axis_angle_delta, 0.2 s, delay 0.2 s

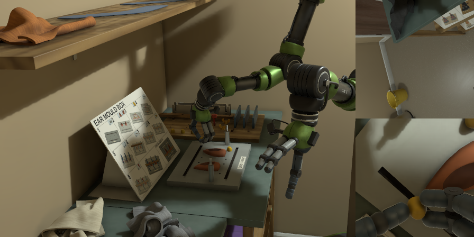R 584 -212 59, 0 -1 -100, -27 96 -1, 10, tips 0 -13 128, 12 13 131, -12 14 131. L 683 497 234, 66 30 -69, -63 -29 -72, 126, tips 0 75 145, 12 -74 147, -12 -74 147. Base. Camera 1176 1286 690, -30 -90 -31, -94 33 -5

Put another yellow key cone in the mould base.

right position: 2.6 5.9 -2.2; rotation: 0.66 -0.02 -0.75 0.7; gripper: 0.0; thumb: 0.0 0.4 -0.1; index: 0.0 -0.4 -0.2; middle: 0.0 -0.5 -0.3
left position: 0.0 0.0 0.0; rotation: -0.88 -0.11 -0.47 0.1
base: 0.0 0.0 0.0
